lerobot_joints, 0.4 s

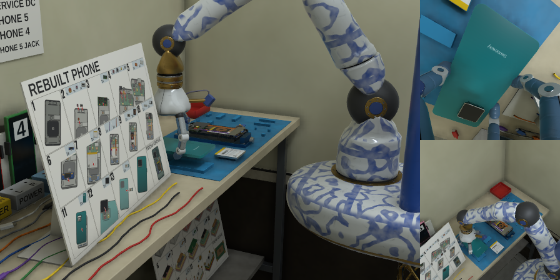R joints -18 24 4 102 -2 54 -67, 484 165 40, 0 0 -100, 0 100 0, 80, tips 0 -67 145, 28 25 145, -29 26 145. Torso joints 403. Base. Camera -145 1287 477, 41 -86 -31, -90 -43 0
{"j1.pos": -18.0, "j2.pos": 24.4, "j3.pos": 3.9, "j4.pos": 101.7, "j5.pos": -1.8, "j6.pos": 54.1, "j7.pos": -67.4, "grip.pos": 56, "thumb_x.pos": 0.0, "thumb_y.pos": -67.4, "thumb_z.pos": 145.0, "index_x.pos": 28.0, "index_y.pos": 25.3, "index_z.pos": 145.3, "middle_x.pos": -28.8, "middle_y.pos": 25.8, "middle_z.pos": 145.3, "t1.pos": 403.3, "forward.pos": 0.0, "left.pos": 0.0, "turn_left.pos": 0.0}

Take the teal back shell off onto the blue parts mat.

{"j1.pos": -19.2, "j2.pos": 27.2, "j3.pos": 4.4, "j4.pos": 102.3, "j5.pos": -1.8, "j6.pos": 50.3, "j7.pos": -65.8, "grip.pos": 46, "thumb_x.pos": 0.0, "thumb_y.pos": -41.2, "thumb_z.pos": 145.3, "index_x.pos": 34.6, "index_y.pos": 7.8, "index_z.pos": 144.2, "middle_x.pos": -34.6, "middle_y.pos": 9.9, "middle_z.pos": 144.2, "t1.pos": 403.3, "forward.pos": 0.2, "left.pos": 0.0, "turn_left.pos": 0.0}
